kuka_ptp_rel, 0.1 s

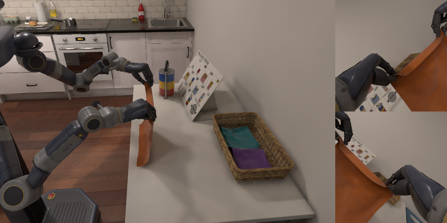R joints 45 49 -55 100 46 -44 1, 627 -133 1096, 59 30 -75, 67 35 66, 0, tips 15 47 123, 26 50 125, 2 46 124, -10 43 56, -22 42 51. L joints 43 49 -52 100 44 -47 2, 625 131 1105, 58 -29 -76, -67 34 -65, 0, tips 15 -36 126, 22 -50 125, 8 -47 126, -10 -43 56, -22 -42 51. Torso joints 592. Base. Camera 635 -859 1604, 6 83 -55, 100 -7 0

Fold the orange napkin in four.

R: PTP_REL {A1 0.39, A2 -0.06, A3 0.22, A4 1.36, A5 -0.26, A6 -0.60, A7 0.85}
R: GRIP(0.4)
L: PTP_REL {A1 0.48, A2 0.19, A3 0.29, A4 1.47, A5 0.02, A6 -1.28, A7 0.73}
L: GRIP(0.4)
SET_torso({t1 1.1})
